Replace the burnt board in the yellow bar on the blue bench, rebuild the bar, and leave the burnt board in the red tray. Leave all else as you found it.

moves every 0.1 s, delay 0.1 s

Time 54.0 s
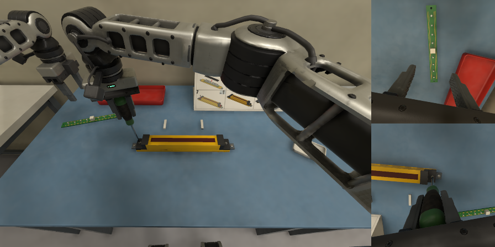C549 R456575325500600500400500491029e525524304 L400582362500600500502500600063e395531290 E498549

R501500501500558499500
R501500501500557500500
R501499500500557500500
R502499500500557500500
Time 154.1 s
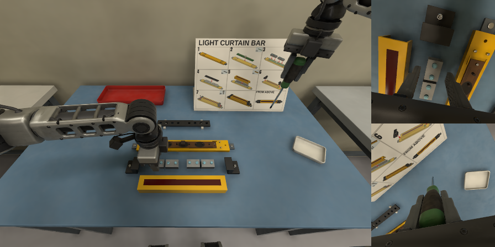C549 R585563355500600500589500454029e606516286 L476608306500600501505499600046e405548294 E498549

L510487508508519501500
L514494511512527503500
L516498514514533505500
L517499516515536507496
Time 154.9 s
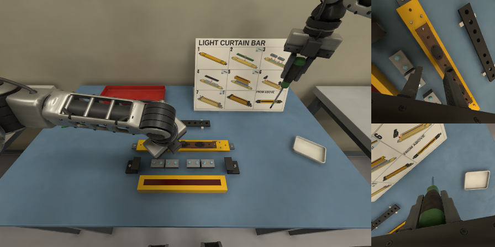C549 R585563355500600500589500454029e606516286 L488603317501593537581478554039e418541302 E498549

L518497515516534518500e526483511
L516503514514529517500e527486509
L513512511511522514500
L508516507507514510500
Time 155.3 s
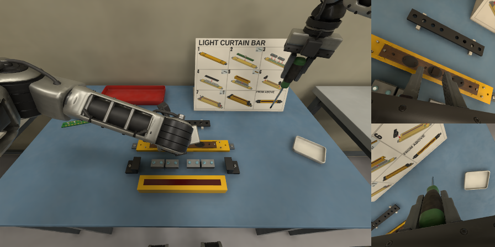C549 R585563355500600500589500454029e606516286 L496603323501582557600494507035e429536306 E498549

L504515502503506504500
L501512500
L500509499
L500505500
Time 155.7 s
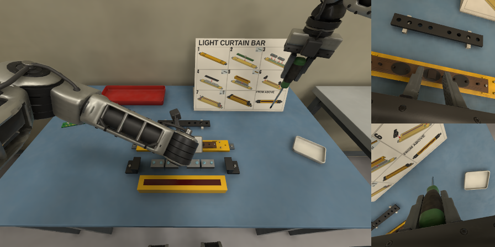C549 R585563355500600500589500454029e606516286 L498610324502580560600500498035e431539306 E498549

hold
hold
hold
L499500500
L498500500500500500465
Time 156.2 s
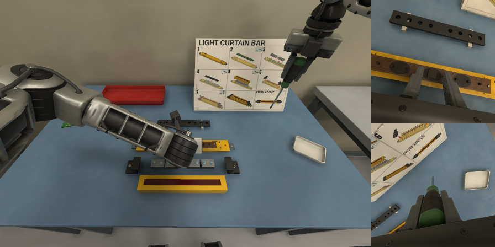C549 R585563355500600500589500454029e606516286 L497610324502580560600500498035e431539306 E498549

hold
hold
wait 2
L500498500
L500496500
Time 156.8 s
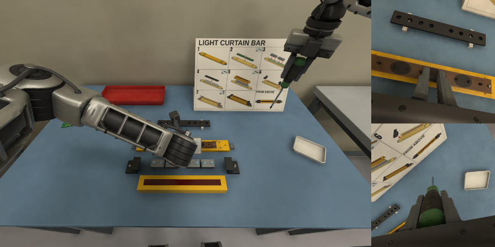C549 R585563355500600500589500454029e606516286 L497610324502580560600500498015e431539306 E498549

L500493500
L499489500
L496479504
L492473509
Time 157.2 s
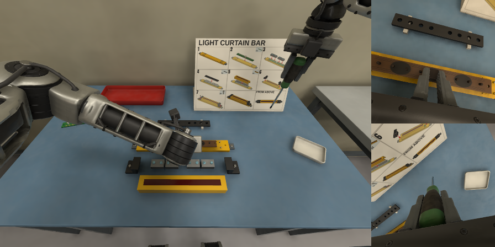C549 R585563355500600500589500454029e606516286 L497606325502580560600500498015e429535306 E498549

L481480521
L471490532
L465497538
L463499540
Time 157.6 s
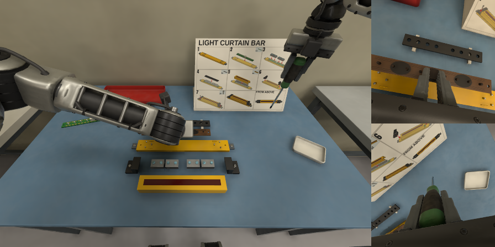C549 R585563355500600500589500454029e606516286 L487599335502580560600500498015e417529303 E498549

L463500540
L464499539
L464500539
L464500539
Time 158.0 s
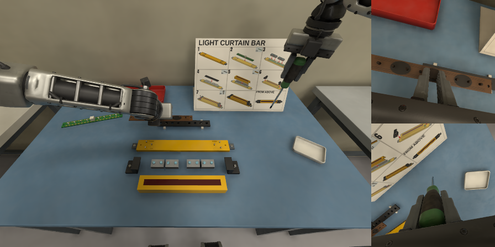C549 R585563355500600500589500454029e606516286 L472599353502580560600500498015e407528298 E498549

L464500539
L463499540
L464499540e497498498
L464499539e502497501
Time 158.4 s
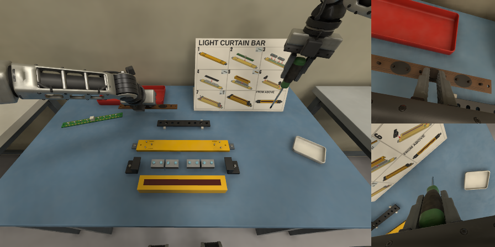C549 R585563355500600500589500454029e606516286 L456599371502580560600499498015e403527296 E498549

L464499539e504502503
L464499539
L464499539
L466502536
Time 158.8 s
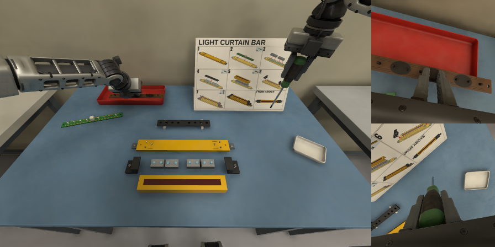C549 R585563355500600500589500454029e606516286 L441599388502580560600499498015e406529298 E498549

L476509527
L487515515
L495511506
L499504501
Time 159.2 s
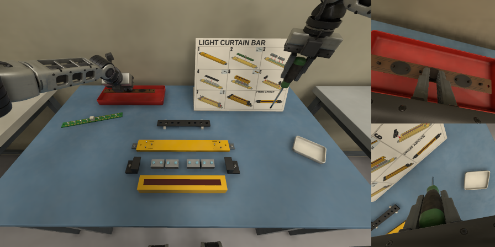C549 R585563355500600500589500454029e606516286 L431603399502580560600499498015e411536300 E498549

hold
hold
hold
hold
L504506496
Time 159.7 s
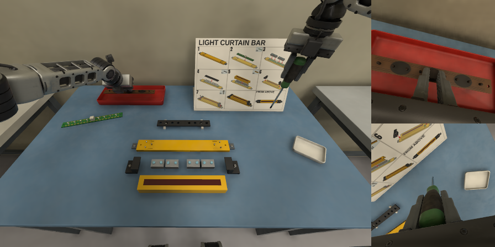C549 R585563355500600500589500454029e606516286 L431603399502580560600500498015e411536300 E498549

L506512492500500501500
L505514493
L502512497
L501511500
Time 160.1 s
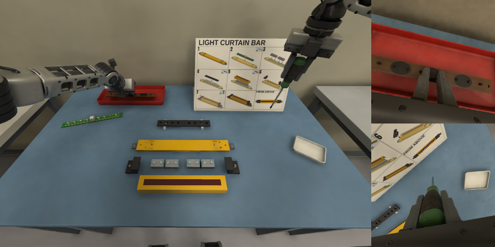C549 R585563355500600500589500454029e606516286 L433609396501580560600501498015e411538300 E498549

L500510501
L500508500
L500506500
hold
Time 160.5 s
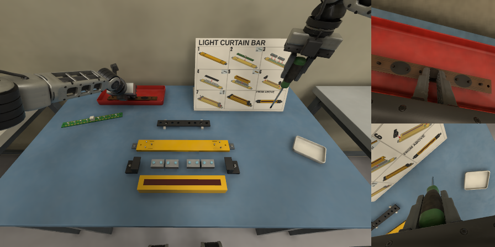C549 R585563355500600500589500454029e606516286 L433612396501580560600500498015e412540300 E498549

hold
hold
L499501500500500500515
hold
hold
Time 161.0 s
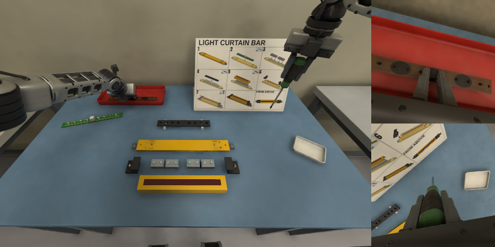C549 R585563355500600500589500454029e606516286 L433613396502580560600500498030e412540300 E498549

L500500500
L500497500
L500492500
L500484500
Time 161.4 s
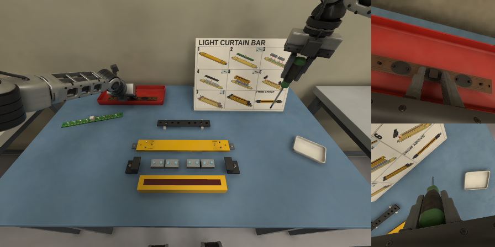C549 R585563355500600500589500454029e606516286 L433611396502580560600500498030e412539300 E498549

L500478500e495483500
L499476498499498499500e493483498
L496477495498495497500e491484497
L491483490495489492500
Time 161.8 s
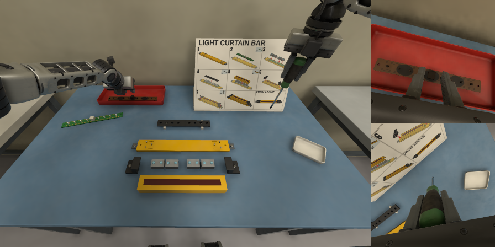C549 R585563355500600500589500454029e606516286 L432602396501580560600498501030e408533299 E498549

L485492484492481487500
L479499479489474484500
L477502477488470483500
L476502475487468483503
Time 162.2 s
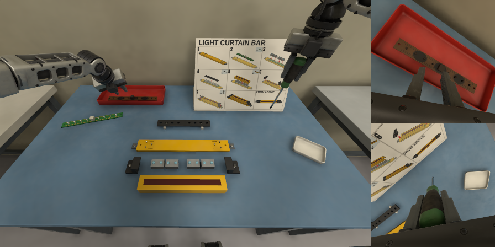C549 R585563355500600500589500454029e606516286 L423600386500589545587478544030e403530296 E498549

L476502474487467484500
L476501474487466486500e490496494
L476501474487466488500e492494495
L476501475487465490500
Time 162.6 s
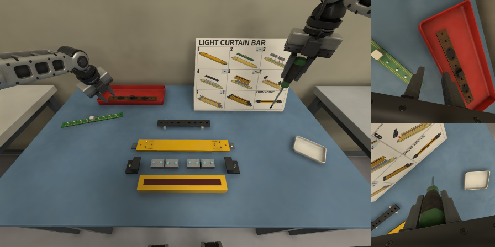C549 R585563355500600500589500454029e606516286 L413600376501596529554475581033e398529292 E498549

L475501475487464492500
L476501474486465494500
L476501474487465495500
L479501477489468497500
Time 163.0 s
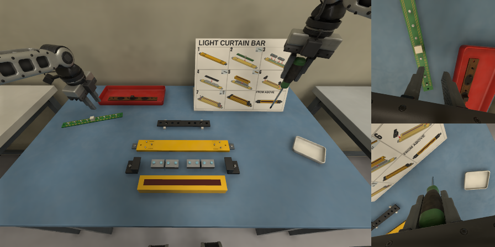C549 R585563355500600500589500454029e606516286 L401601364500600507495493600033e395529290 E498549

Re500501500 L483500482491475499500e499497499
L490500489494484499500
L496500496497493500500
hold
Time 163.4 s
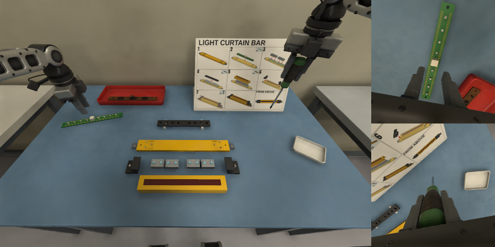C549 R585563355500600500589500454029e606517286 L397601360500600500475500597033e395528290 E498549

L500500500
hold
L500506501
L499518502
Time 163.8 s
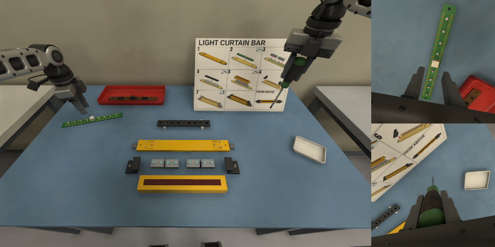C549 R585563355500600500589500454029e606517286 L397603360500600500475500597033e395529290 E498549

L500524503
L500522503
L500515502
hold
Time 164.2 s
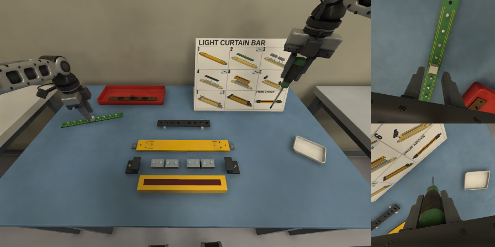C549 R585563355500600500589500454029e606517286 L397611361500600499476501597033e398534292 E498549

hold
hold
L499500500
L499501500
L500507500
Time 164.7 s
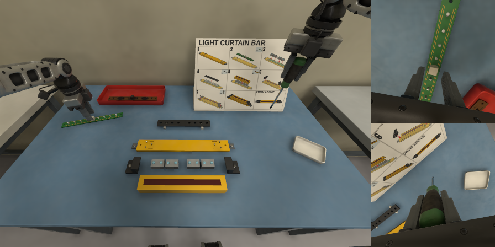C549 R585563355500600500589500454029e606517286 L397611361500600500476500597033e398535292 E498549

L500511500
L499511500
L500508500
L500504500
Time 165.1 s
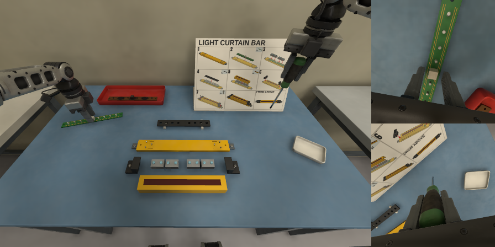C549 R585563355500600500589500454029e606517286 L397615361500600500476500597033e399537293 E498549

hold
hold
L500500500500500500467
hold
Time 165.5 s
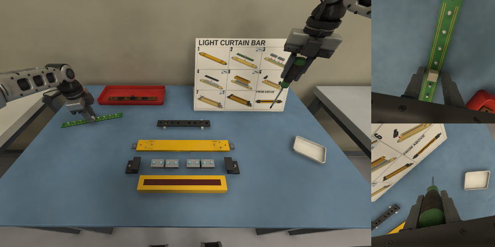C549 R585563355500600500589500454029e606517286 L397615361500600500476500597015e399537293 E498549

hold
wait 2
L500498500
L500495500
L500492500
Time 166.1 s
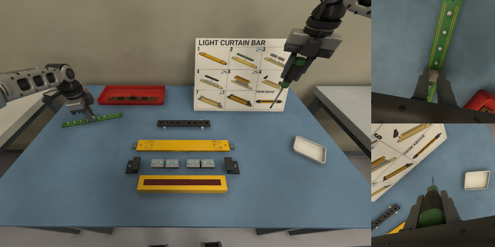C549 R585563355500600500589500454029e606517286 L397615361500600500476500597015e399537293 E498549

L500488499
L501477499e493485495
L503468499e492480494
L515470495500501499500e490479493
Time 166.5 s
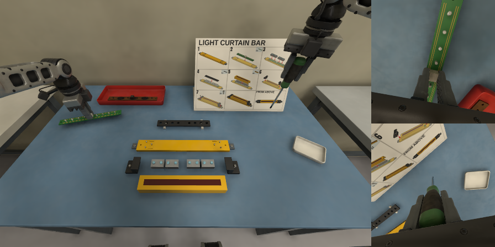C549 R585563355500600500589500454029e606516286 L397607361500600500476500597015e396531291 E498549

L530479490500503499500
L541489486500504500500
L548496483500504500500
L551500482500503500500e501493501
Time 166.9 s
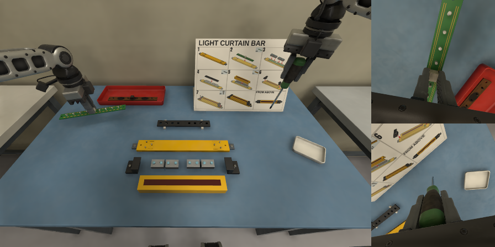C549 R585563355500600500589500454029e606517286 L411600356500600500480500598015e393526288 E498549

L551500482499503500500e506492505
L551500482499504499500e509494508
L551500483500504499500
L551500483500504500500
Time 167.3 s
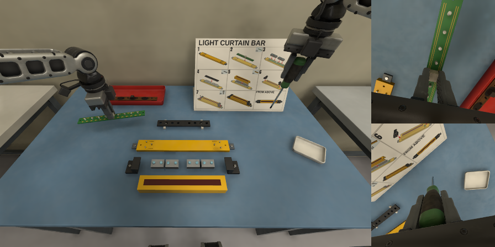C549 R585563355500600500589500454029e606517286 L436600347500600500486500599015e396523291 E498549

L551499483500504500500
L551500482500504500500
L551500482500504499500e523496515
L551500482499504499500
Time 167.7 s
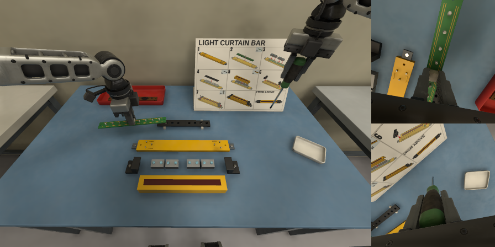C549 R585563355500600500589500454029e606517286 L456600340500600500491500600015e404522296 E498549

L550499482499504500500
L550500482500504500500
L550500483500504499500e533500514
L551500483500504499500e536500513
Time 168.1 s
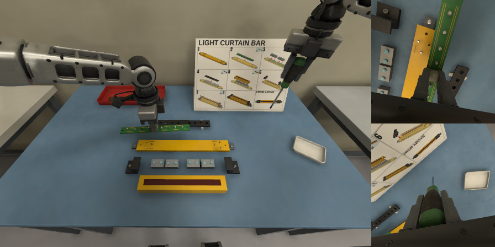C549 R585563355500600500589500454029e606517286 L480600330500600500498500600015e418522303 E498549

L548502484500504500500e537500511
L537514487500503500500
L523524492
L510521496500501499500
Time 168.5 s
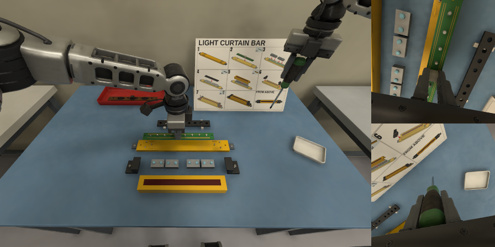C549 R585563355500600500589500454029e606517286 L496604325500600500502500600015e431525306 E498549

L503512499
L500507501
L499505500
L499503500
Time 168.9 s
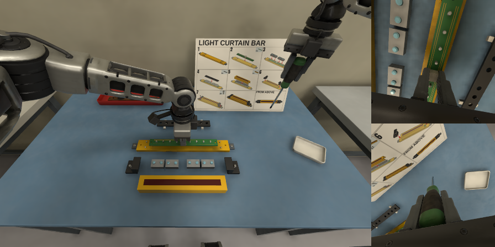C549 R585563355500600500589500454029e606517286 L497609324500600500503500600015e432528306 E498549

hold
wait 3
L500500500
L500502500
L500504499
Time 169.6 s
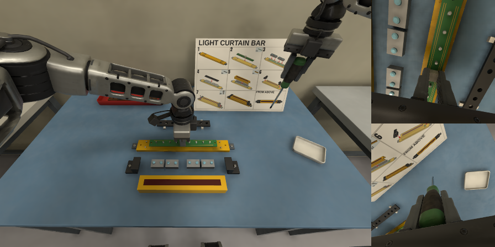C549 R585563355500600500589500454029e606517286 L497610324500600500502500600015e432528306 E498549

L500505499
L500505500
L500505500500500501500
L501504500
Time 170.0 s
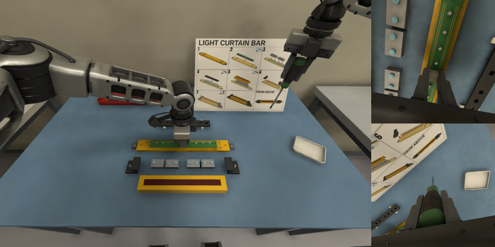C549 R585563355500600500589500454029e606517286 L497612324500600500502500600015e433529307 E498549

hold
hold
hold
L500501500500500500519
hold
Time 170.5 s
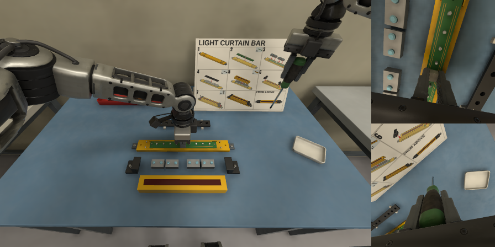C549 R585563355500600500589500454029e606517286 L497613324500600500502500600015e433530307 E498549

hold
hold
L500499500
L500496500
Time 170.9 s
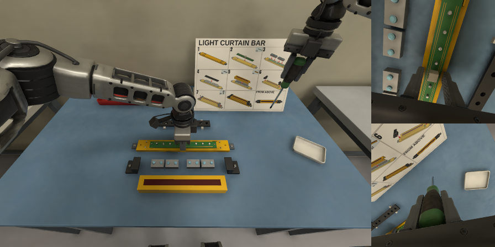C549 R585563355500600500589500454029e606517286 L497613324500600500502500600034e433530307 E498549

L500492500
L500489500
L497484497500500500503
L490479491
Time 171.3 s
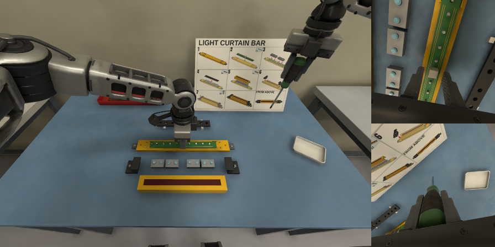C549 R585563355500600500589500454029e606517286 L497608324500600500502500600034e432527306 E498549

L480482483500500500507e475482494
L469491473e468486491
L463500468500501500504e463492488
L462504467e461495485
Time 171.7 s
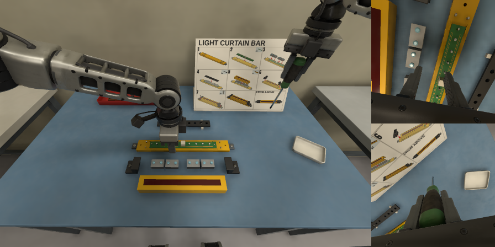C549 R585563355500600500589500454029e606517286 L484603314500600501503499600045e418521303 E498549

L469510473e472500488
L482518484
L493518494
L498510498
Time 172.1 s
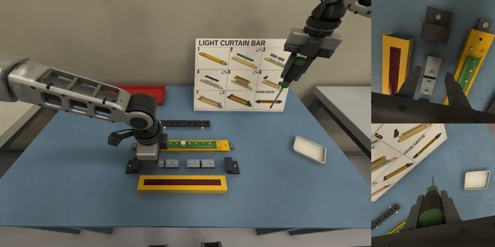C549 R585563355500600500589500454029e606517286 L475610306500600500503500600045e410523300 E498549

hold
hold
L501508500
L501515501500499500500
